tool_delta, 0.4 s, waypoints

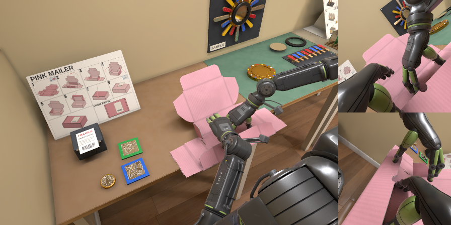R 239 770 645, 0 100 1, -92 0 -39, 96, tips 15 -12 123, 21 106 124, 4 109 124, -13 107 121, -28 105 102. L 154 714 601, -6 90 43, 15 43 -89, 96, tips 13 11 123, 21 -106 124, 4 -106 126, -12 -107 122, -28 -105 102. Base. Camera 786, -5 70 71, 100 8 0

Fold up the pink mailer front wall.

R504495512506502498493t500500500i500500500m503484504l500500500 L502542469512503506500t498497501i501500500m500500500r500500500l500500500 B500500500
